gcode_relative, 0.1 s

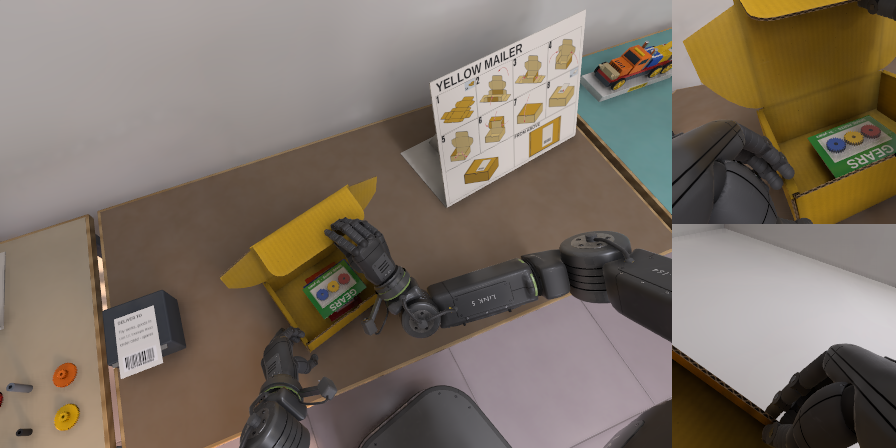R 539 -17 208, 97 19 -13, 12 3 99, 2, tips 13 30 104, 18 45 106, 3 46 105, -11 45 103, -23 42 91. L 435 124 89, 2 -50 -87, -100 -2 -1, 34, tips 13 -16 104, 18 -62 105, 3 -62 106, -11 -63 102, -23 -65 92. Base. Camera 296 134 793, 39 -25 -89, -59 -81 -3

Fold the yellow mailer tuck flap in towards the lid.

T1 G91 G1 X0.6 Y-0.3 Z-0.3 A0.0 B0.0 C0.0 S5.1
T1 M100 (thumb) -0.1 -1.3 0.0
T1 M100 (index) 0.1 1.4 0.0
T1 M100 (middle) -0.1 1.2 0.1
T1 M100 (ring) -0.3 1.3 0.2
T1 M100 (little) 0.0 1.0 0.0
T2 G91 G1 X0.0 Y0.0 Z0.0 A0.0 B0.0 C0.0 S34.7
